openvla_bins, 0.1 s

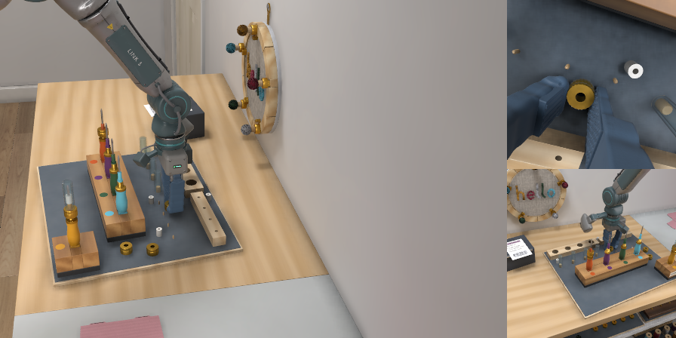R -184 73 1447, -4 86 51, -34 -49 80, 23. Base. Camera 822, 4 -86 -51

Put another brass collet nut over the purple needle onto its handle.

128 126 127 128 128 128 0 128 128 128
